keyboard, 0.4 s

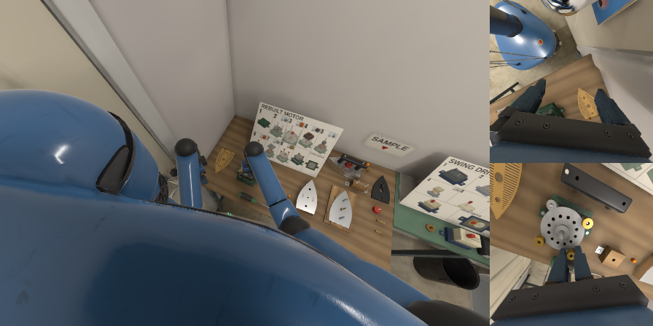R 33 793 343, 0 100 -1, 99 1 17, 16. L -208 746 327, 0 100 1, -47 0 88, 94. Base. Camera 903, 0 89 46, 100 0 0

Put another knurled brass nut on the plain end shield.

R> f1 x8
